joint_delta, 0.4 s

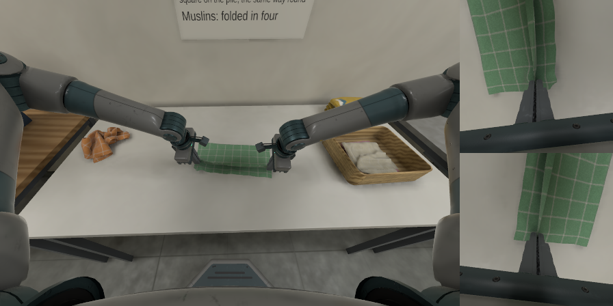R joints 103 38 -124 128 -116 62 11, 532 -172 27, 27 3 -96, 96 -7 27, 2. L joints 104 34 -125 122 68 -56 0, 566 146 28, 27 -9 -96, -96 5 -27, 2. Torso joints 654. Base. Head 0 49. Camera 134 0 576, 66 0 -75, 0 -100 0

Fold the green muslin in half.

R496502502504495506504498 L499500499501497498502498 B500500500 E500499
